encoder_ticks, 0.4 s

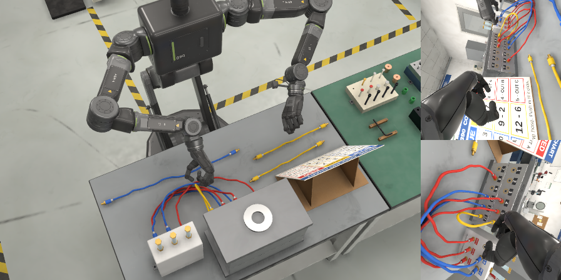R joints 102 35 -116 111 38 -70 23, 537 -181 181, 45 -65 -61, 66 70 -26, 12, tips 18 28 106, 17 66 108, 6 43 74, -10 41 66, -21 39 59. L joints 81 77 -99 122 17 -21 25, 490 262 183, 68 11 -72, -45 84 -30, 12, tips 17 -28 107, 17 -67 108, 6 -43 74, -10 -40 66, -21 -39 60. Torso joints 340. Base. Camera 1188 -402 1745, -45 19 -87, 41 91 -1
3208,2451,733,3314,2480,1253,2309,12,18,28,106,17,66,108,6,43,74,-10,41,66,-21,39,59,2967,2923,925,3441,2241,1810,2329,12,17,-28,107,17,-67,108,6,-43,74,-10,-40,66,-21,-39,60,340,0,0,2048

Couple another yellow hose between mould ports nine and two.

3208,2456,732,3316,2479,1255,2309,12,18,28,106,17,67,107,6,43,75,-10,41,65,-21,39,58,2968,2920,925,3444,2241,1803,2329,13,17,-28,107,17,-67,108,6,-44,75,-10,-40,66,-21,-39,60,340,9,89,2049
